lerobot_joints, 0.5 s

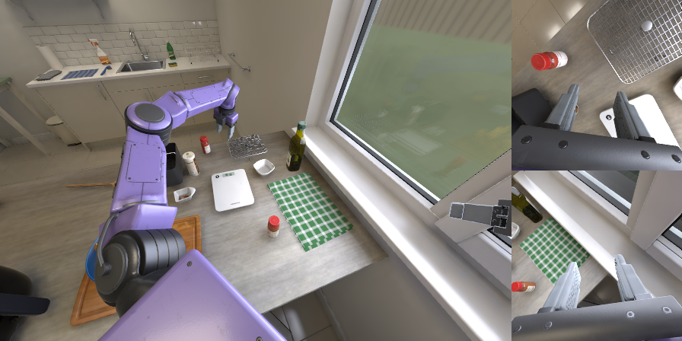R joints 106 63 109 125 58 99 12, 481 -167 370, 60 24 -76, 37 -93 0, 50. L joints 123 54 38 57 75 95 -23, 565 595 187, 1 26 -97, 19 -95 -25, 50. Torso joints 827. Base. Head 38 46. Camera 114 50 644, 54 43 -72, 62 -78 0
{"right_j1.pos": 105.8, "right_j2.pos": 63.0, "right_j3.pos": 108.5, "right_j4.pos": 125.0, "right_j5.pos": 57.7, "right_j6.pos": 99.1, "right_j7.pos": 12.4, "right_grip.pos": 53, "left_j1.pos": 123.4, "left_j2.pos": 54.2, "left_j3.pos": 38.1, "left_j4.pos": 57.4, "left_j5.pos": 75.2, "left_j6.pos": 94.8, "left_j7.pos": -23.2, "left_grip.pos": 54, "t1.pos": 827.2, "forward.pos": 0.0, "left.pos": 0.0, "turn_left.pos": 0.0, "pan.pos": 38.3, "tilt.pos": 46.0}

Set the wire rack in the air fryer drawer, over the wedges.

{"right_j1.pos": 105.8, "right_j2.pos": 63.0, "right_j3.pos": 108.5, "right_j4.pos": 125.0, "right_j5.pos": 57.7, "right_j6.pos": 99.1, "right_j7.pos": 12.4, "right_grip.pos": 53, "left_j1.pos": 115.4, "left_j2.pos": 50.3, "left_j3.pos": 44.9, "left_j4.pos": 53.0, "left_j5.pos": 76.0, "left_j6.pos": 81.9, "left_j7.pos": 5.4, "left_grip.pos": 54, "t1.pos": 827.2, "forward.pos": 0.0, "left.pos": 0.0, "turn_left.pos": 0.0, "pan.pos": 38.3, "tilt.pos": 46.0}
